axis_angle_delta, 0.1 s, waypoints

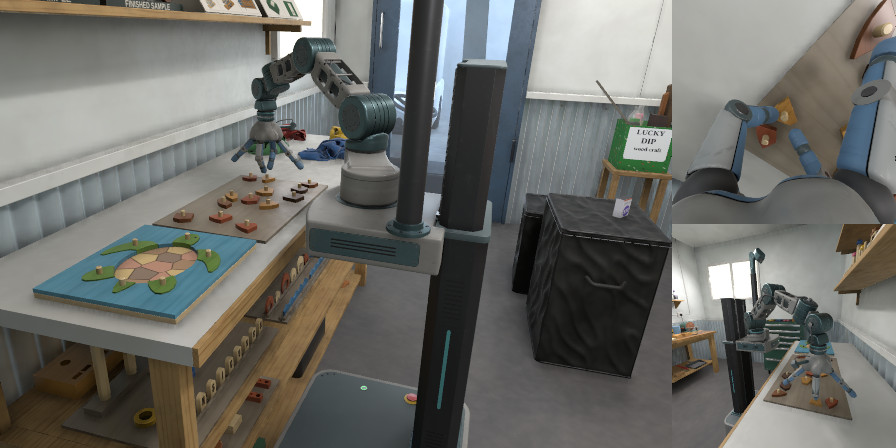R 519 -432 861, 0 0 -100, 2 100 0, 26, tips 0 -23 157, 124 0 138, 0 23 157, -124 0 138. Base. Camera -183 1101 1309, 26 -89 -36, -96 -29 3

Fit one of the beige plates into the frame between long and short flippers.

position: -0.1 0.0 -0.3; rotation: -0.35 -0.35 0.87 0.3; gripper: 2.6; thumb: 0.0 0.0 0.0; index: 0.0 0.0 0.0; middle: 0.0 0.0 0.0; ring: 0.0 0.0 0.1
base: 0.0 0.0 0.0
